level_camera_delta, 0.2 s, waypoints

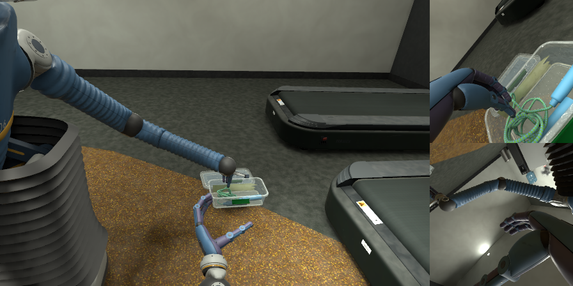R 60 555 610, 56 -22 80, -83 -12 55, 116, tips 15 -27 139, 23 111 142, 6 111 142, -10 112 138. L 105 879 1191, 1 98 18, -7 18 -98, 12, tips 15 -28 144, 23 -55 142, 6 -55 142, -10 -56 138. Camera 1001, 2 47 88, 100 -4 0

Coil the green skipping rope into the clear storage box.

R500500500501500500500t500500500i500500500m500500500r500500500 L492462492499499500501t500500500i500500500m500500500r500500500
